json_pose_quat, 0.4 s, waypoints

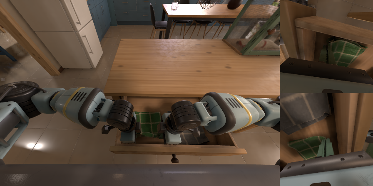R 336 -101 716, -5 18 -98, -100 2 6, 3. L 339 26 715, -5 -16 -98, 100 -2 -5, 3. Base. Head 0 52. Camera 222 0 1191, 62 0 -79, 0 -100 0
{"right": {"position": [0.336, -0.101, 0.716], "rotation": [0.043, -0.695, 0.713, 0.082], "gripper": 0.003}, "left": {"position": [0.339, 0.026, 0.715], "rotation": [0.039, 0.711, 0.698, -0.077], "gripper": 0.003}, "base": [0.000, 0.000, 0.000], "head": [0.001, 0.907]}

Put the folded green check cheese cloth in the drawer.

{"right": {"position": [0.335, -0.101, 0.716], "rotation": [0.042, -0.695, 0.713, 0.082], "gripper": 0.013}, "left": {"gripper": 0.013}}
